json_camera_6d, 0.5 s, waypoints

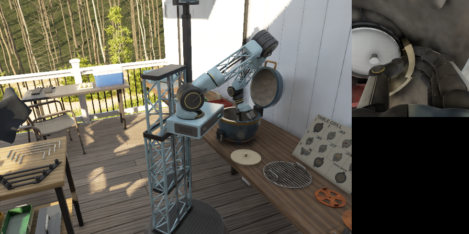R 519 67 1804, 36 93 3, 67 -23 -70, 11, tips 0 -17 175, 30 13 177, 0 17 178, -30 13 177. Base. Camera 894, -5 -92 -38
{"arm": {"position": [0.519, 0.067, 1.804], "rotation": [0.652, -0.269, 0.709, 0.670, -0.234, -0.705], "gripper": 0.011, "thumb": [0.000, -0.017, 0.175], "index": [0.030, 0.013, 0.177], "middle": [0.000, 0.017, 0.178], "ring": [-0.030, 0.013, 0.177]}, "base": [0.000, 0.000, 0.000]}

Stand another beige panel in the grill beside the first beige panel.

{"arm": {"position": [0.517, 0.069, 1.805], "rotation": [0.651, -0.281, 0.705, 0.677, -0.206, -0.707], "gripper": 0.013, "thumb": [0.000, -0.018, 0.175], "index": [0.030, 0.014, 0.177], "middle": [0.000, 0.018, 0.178], "ring": [-0.030, 0.014, 0.177]}, "base": [0.000, 0.000, 0.000]}
